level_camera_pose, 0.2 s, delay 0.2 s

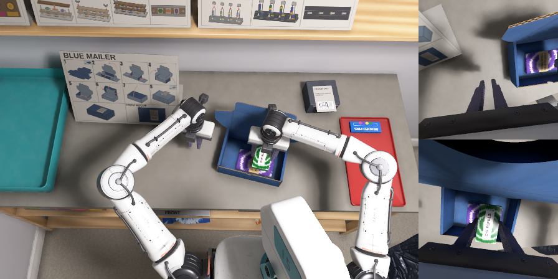R 202 1223 453, 1 100 -1, 97 -1 -24, 57. L -42 1206 487, 0 100 0, 97 0 -25, 20. Base. Camera 2127, 1 92 39, 100 -1 0
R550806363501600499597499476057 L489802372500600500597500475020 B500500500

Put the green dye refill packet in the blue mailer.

R539816367500600500597500476047 L489801372500600500597500475020
